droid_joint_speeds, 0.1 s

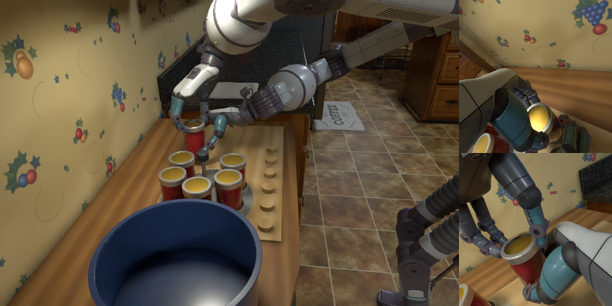R joints 80 8 -83 88 3 -61 137, 777 303 66, 34 72 -60, 90 -43 -1, 58, tips 22 18 153, 29 97 155, 6 96 155. L joints 128 40 -124 96 69 -87 123, 781 310 146, -2 2 -100, -40 -92 -1, 60, tips 22 -16 153, 34 -96 155, 9 -96 154. Torso joints 495. Base. Camera 312 1083 551, 36 -79 -50, -92 -40 -4

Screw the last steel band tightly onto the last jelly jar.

[0.00, 0.02, 0.00, 0.02, 0.00, 0.00, 0.00, 0.64, 0.000, 0.000, 0.000, 0.000, 0.000, 0.000, 0.000, 0.000, 0.000, 0.04, 0.46, 0.02, 0.32, -0.55, 1.06, -1.63, 0.62, 0.000, 0.000, 0.000, 0.000, 0.000, 0.000, 0.000, 0.000, 0.000, 0.000, 0.000, 0.000, 0.00]
